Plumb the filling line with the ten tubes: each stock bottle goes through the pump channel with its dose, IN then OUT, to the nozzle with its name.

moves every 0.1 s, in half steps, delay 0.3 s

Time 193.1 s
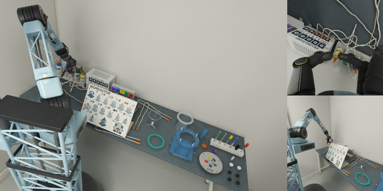C538 R391746609530591527405528513014t500480658i530622659m500518660r470625657e367599511

R534524450507568517500
R534524450507568517500
R533526452507568515500i500503497
R534528450506568513500
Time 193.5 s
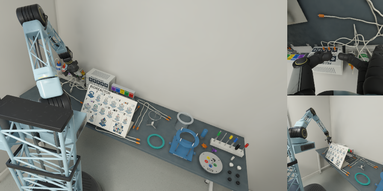C538 R397751598528594520420511559014t500480658i530621660m500518660r470625657e367598510

R534538450506568513500
R534552450506568511500i500503497
R533568452506568509500
R531574452503566508500e498546537
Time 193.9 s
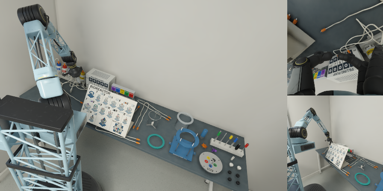C538 R404756588525596513453500588014t500480658i530620661m500518660r470625657e368599511

R529570457503560506500i500503497e500544536
R525558466503550506500e505538534
R518546473503536504500i500506494e508530527
R511536482500524502500i500507494
